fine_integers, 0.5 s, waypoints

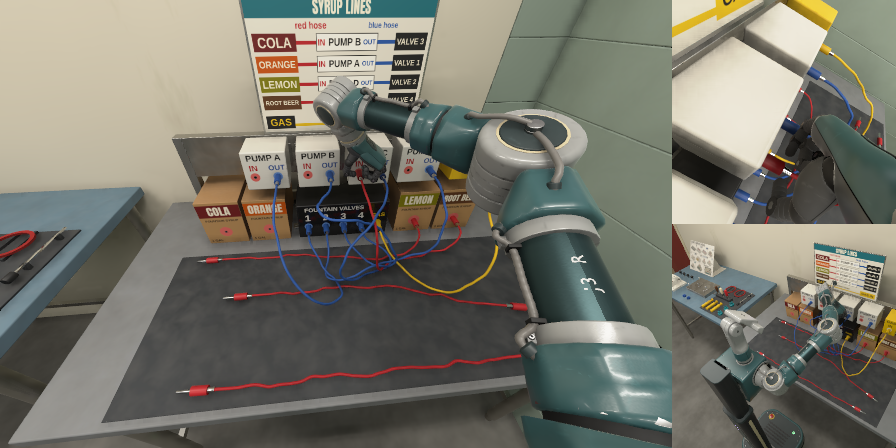R 696 -134 231, 21 17 -96, 2 -98 -17, 17, tips 17 25 107, 17 69 108, 6 43 74, -10 40 65, -22 39 58. Base. Head -6 41. Camera 138 -10 568, 75 -8 -66, -10 -99 0
69636,-13381,23149,-29509,23,-3089,1660,1704,2466,10669,1713,6934,10751,592,4317,7354,-984,4040,6453,-2151,3930,5753,0,0,0,-1036,7155

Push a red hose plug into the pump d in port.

51816,-13048,26027,-29505,47,-3071,1680,1716,2426,10665,1719,6918,10744,580,4330,7391,-985,4048,6587,-2140,3949,5913,-2,-1,0,-1035,7167
